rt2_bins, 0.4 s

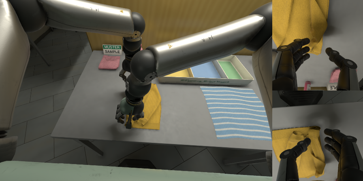R 351 50 73, -2 17 -98, 1 98 17, 34, tips 0 -27 145, 23 25 147, 0 25 147, -23 25 146. L 566 54 92, 2 5 -100, 0 100 5, 40, tips 0 30 145, 23 -28 147, 0 -28 146, -23 -28 147. Base. Head 3 52. Camera 130 4 562, 61 3 -79, 5 -100 0

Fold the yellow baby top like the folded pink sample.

0 128 129 128 128 128 128 185 128 128 128 128 128 128 128 128 128 128 128 128 123 132 134 121 127 128 174 128 128 128 128 128 128 128 128 128 128 128 128 128 128 128 128 128
